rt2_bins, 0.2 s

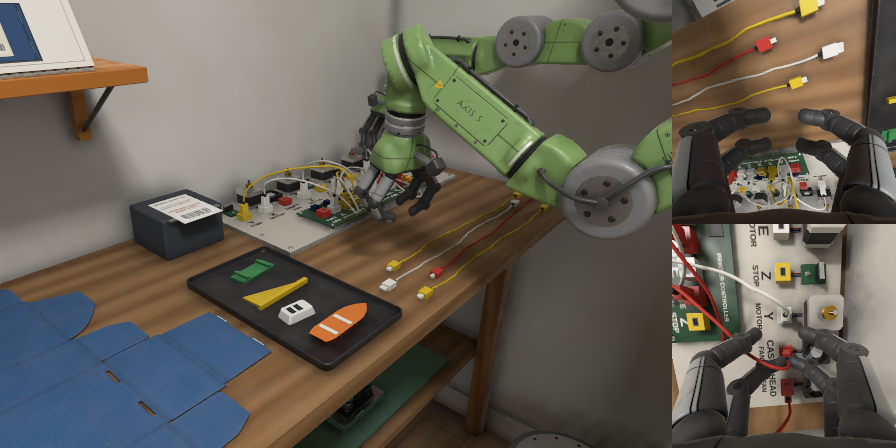R 708 -182 56, 7 27 -96, 100 -2 7, 39, tips 18 -32 147, 18 24 147, -18 12 144, -18 -5 142. L 405 179 89, 12 -12 -99, 34 94 -7, 26, tips 19 21 131, 18 -21 131, -18 -21 130, -18 21 131. Base. Camera -28 831 416, 60 -69 -41, -75 -66 1

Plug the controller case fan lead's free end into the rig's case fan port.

0 127 128 131 128 128 128 100 128 120 129 128 139 129 128 168 131 128 83 132 128 128 128 128 128 128 202 128 128 128 128 128 128 128 128 128 128 128 128 128 128 128
